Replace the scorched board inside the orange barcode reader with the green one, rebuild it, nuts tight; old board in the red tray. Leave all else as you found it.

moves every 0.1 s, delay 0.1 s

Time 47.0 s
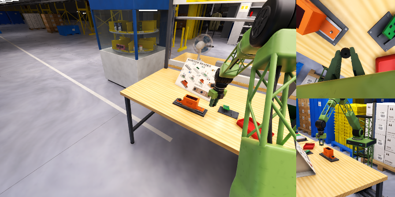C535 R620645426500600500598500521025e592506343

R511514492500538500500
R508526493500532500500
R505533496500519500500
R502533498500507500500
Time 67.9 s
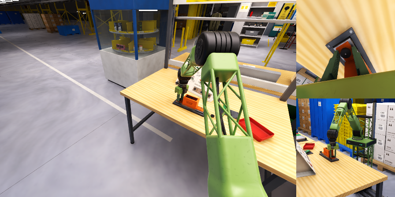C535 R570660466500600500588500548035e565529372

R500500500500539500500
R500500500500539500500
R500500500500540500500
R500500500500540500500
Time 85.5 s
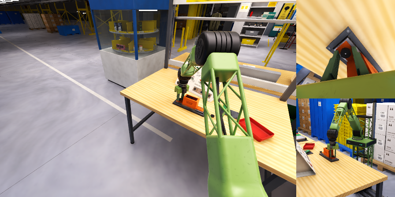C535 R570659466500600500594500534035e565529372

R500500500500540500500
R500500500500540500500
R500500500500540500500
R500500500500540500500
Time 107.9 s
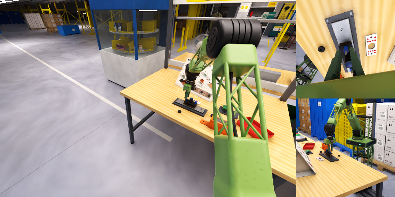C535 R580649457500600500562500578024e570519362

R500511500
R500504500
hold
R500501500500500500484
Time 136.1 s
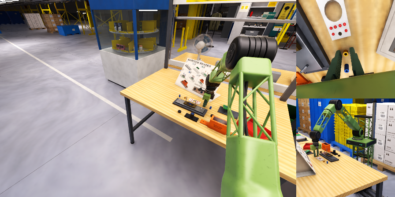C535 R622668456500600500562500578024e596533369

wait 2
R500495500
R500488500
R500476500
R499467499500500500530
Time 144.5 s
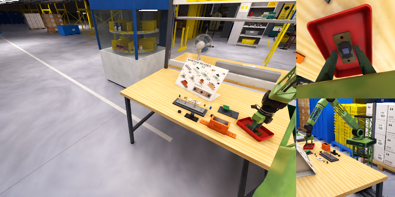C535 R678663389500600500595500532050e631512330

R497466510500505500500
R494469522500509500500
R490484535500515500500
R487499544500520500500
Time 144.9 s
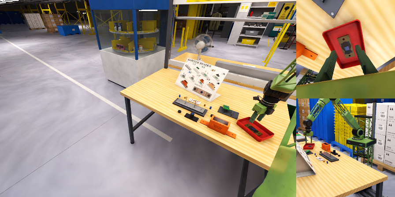C535 R677649396501600500598499522054e626507327

R486508550500521501500
R486508550500521500500
R487508549500522500500
R486508549500522500500
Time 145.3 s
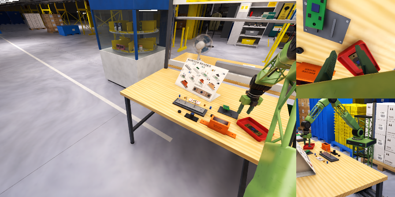C535 R671651417500600499599500489054e623515339

R487508548501521500500
R487508546501520500500
R489506539500517500500
R491505531500513500500
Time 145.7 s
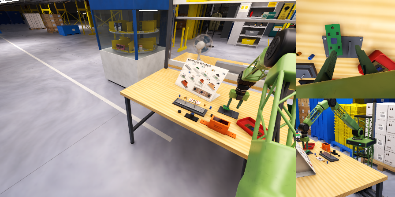C535 R665655438500600499591500459054e620525353

R494503520501509500500
R498501511501505500500
R499500505
R499501503500501500500
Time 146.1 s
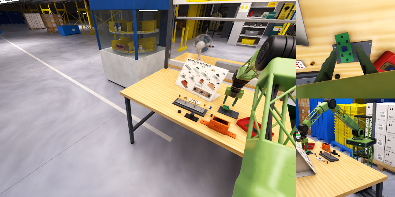C535 R663656446500600500586500448054e619531359

hold
hold
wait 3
R500500500499500501500
R499501500496500503500
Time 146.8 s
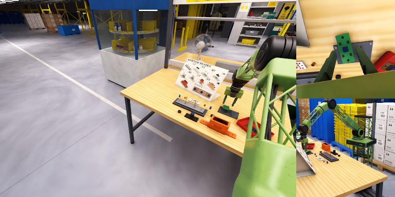C535 R663656446500600500585500448054e619531359

R499502500493500506500
R499502500490501508500
R499501499488501509500
R499503499488500510500
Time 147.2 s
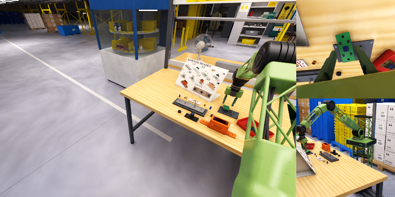C535 R662656446492599490585502447054e621537363

R498510496491500507500
R497517495495500503500
R496515496
R498511498500500501485
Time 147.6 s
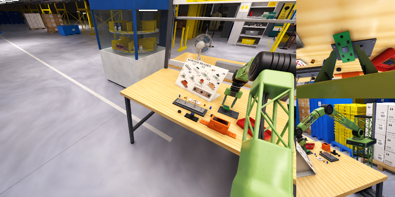C535 R661660445482596477585503447054e625547368

R499505498
hold
R500500500
hold
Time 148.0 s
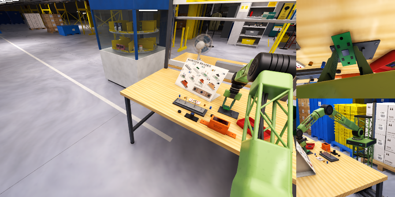C535 R661663444481595477585504447043e626548369

R500495500500500500494
R500488500
R500476500
R498467500500499500500
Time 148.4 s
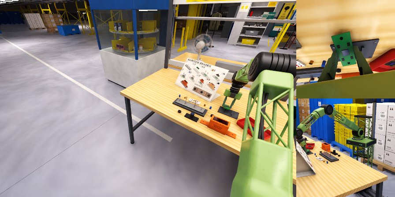C535 R661661444481595477585504447043e625547368

R488463501502494500500
R476466502504487501500
R462478504507479502500
R452491505509473502500
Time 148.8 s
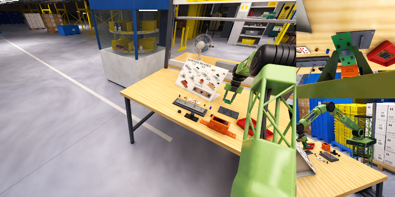C535 R655646444483596478589506456043e620538364

R447497505509471502500
R447496505509471501500
R448497505508470500500
R447497505508470500500
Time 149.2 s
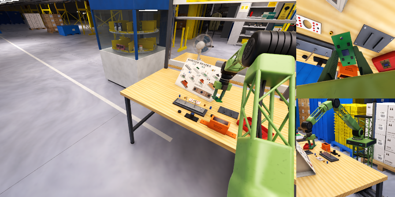C535 R633643447489598485599511498043e604526361

R447497505507470500500
R448497504507470499500
R449497505506471498500
R452497504506472498500
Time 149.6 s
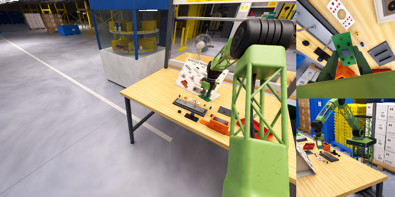C535 R610642449495600493589508544043e589518358

R459498504505476498500
R468497503503482499500
R479499502502488499500
R489499502501494499500
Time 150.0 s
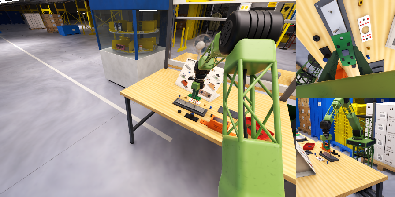C535 R592641451499600499568501574043e577514356

R494499501501497500500
R497500501
R499500500500499500500
hold
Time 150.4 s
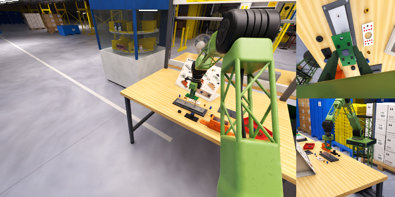C535 R588641451500600500563500578043e574513356

hold
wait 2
R500503499
R500506499
R501508500
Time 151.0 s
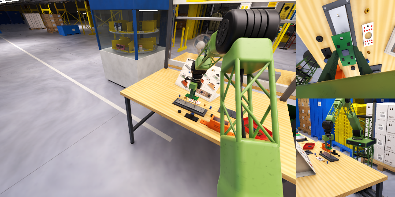C535 R588641451500600500562500578043e574513356

R501509500
R500513500
R499518500
R500522500
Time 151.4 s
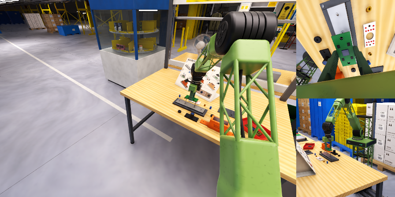C535 R588646451500600500562500578043e575515358

R500523500
R500522500
R500520500
R500514500
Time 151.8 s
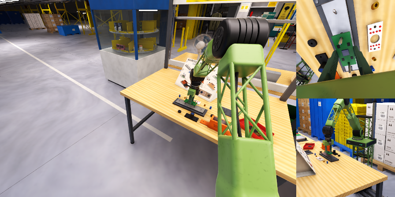C535 R588656451500600500562500578043e575519362

R500507500
R500502500
R500501500
hold
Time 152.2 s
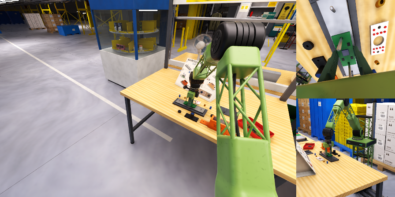C535 R588660451500600500562500578043e576521364

hold
R500500500
hold
hold
R500500500500500500511
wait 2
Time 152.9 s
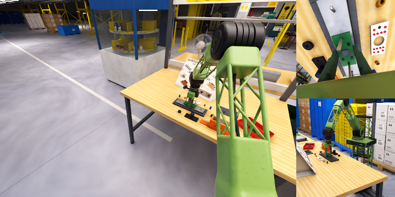C535 R588660451500600500562500578045e576521364

hold
R500497500
R500493500
R500484500
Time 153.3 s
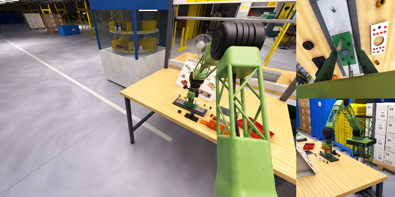C535 R588660451500600500562500578054e576521364

R500473500
R500464502500500500470
R500461507
R499470520
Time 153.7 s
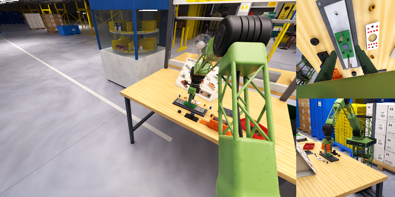C535 R588649451500600500562500578054e575516359

R498486536
R498503548
R499511552
R499517548
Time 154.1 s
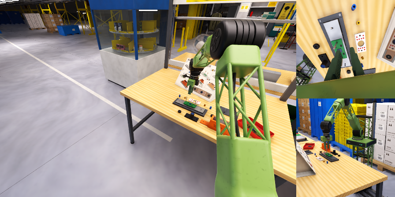C535 R588641465500600500562500578024e574522365

R499526540
R499532528
R499535515
R500529506
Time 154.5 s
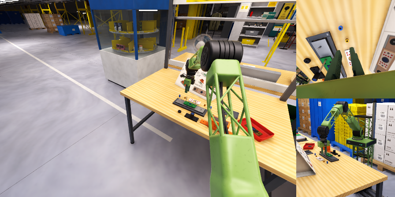C535 R587651482500600499562500578024e574539378

R500518501
R500509500
R500505499
R500503500
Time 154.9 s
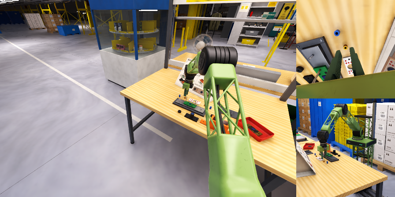C535 R587660484500600500562500578024e575544382

hold
hold
hold
R500503500
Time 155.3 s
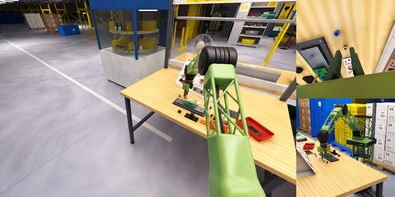C535 R587661484500600500562500578024e575544382

R500508500
R500514500
R500516500
R500514500
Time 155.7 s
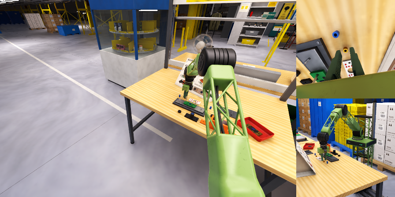C535 R587665484500600500562500578024e575546383

R500509500
hold
hold
R500500500500500500484
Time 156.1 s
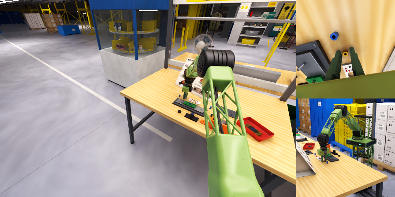C535 R587668484500600500562500578024e575548384

hold
hold
hold
hold
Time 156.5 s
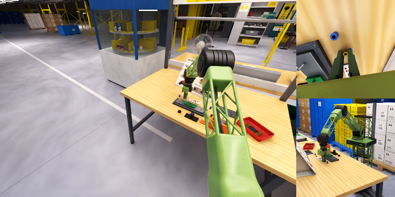C535 R587668484500600500562500578013e575548384

R500500500500500500495
R500499500
R500495500
R500488500
R499476499
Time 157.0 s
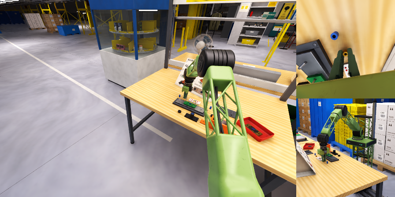C535 R587667484500600500562500578013e575547384

R499466497
R497461489
R495463478
R491470464
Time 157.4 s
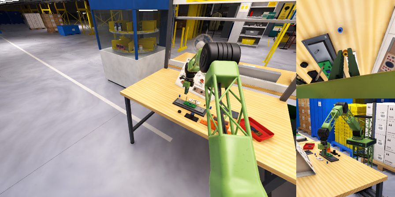C535 R586652480500600500562500578013e574540379

R489479456
R490486457
R492489464
R494493476
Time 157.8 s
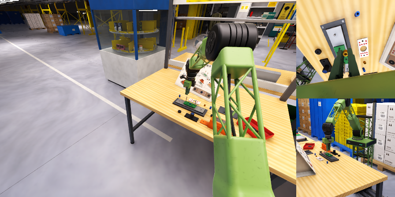C535 R582644463500600501562499578013e571522365

R496496487
R499499494
R500499497
R500499498
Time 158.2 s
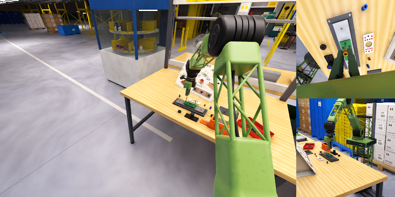C535 R581642457500600500562500578013e570517360

hold
hold
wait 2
R500503500
R500507500
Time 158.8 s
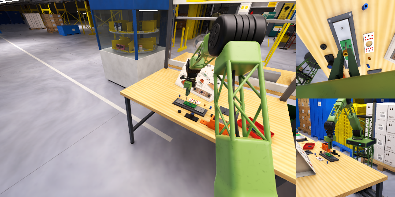C535 R580642457500600500562500578013e570516360

R500509500
R500509500
R500511500
R500514500
